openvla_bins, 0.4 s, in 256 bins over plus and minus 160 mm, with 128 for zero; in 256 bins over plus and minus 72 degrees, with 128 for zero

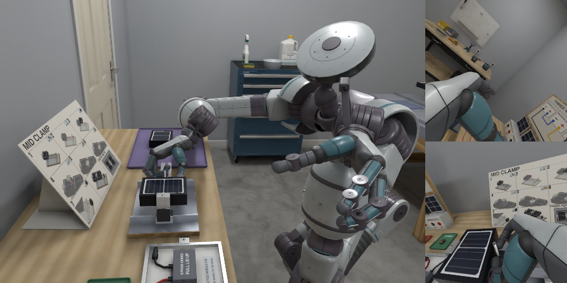R -147 131 998, 0 94 -35, -100 -1 -2, 9, tips 24 37 133, 26 79 135, 9 55 89. L 148 67 489, -88 36 -31, -44 -35 83, 119, tips 21 14 152, 30 -130 154, 6 -130 154. Base. Camera 612, 3 -92 -39

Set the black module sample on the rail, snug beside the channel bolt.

127 124 131 128 128 128 20 128 128 128 128 128 128 128 127 130 128 128 128 128 128 128 255 128 128 128 128 128 128 128 128 128 128 128 128
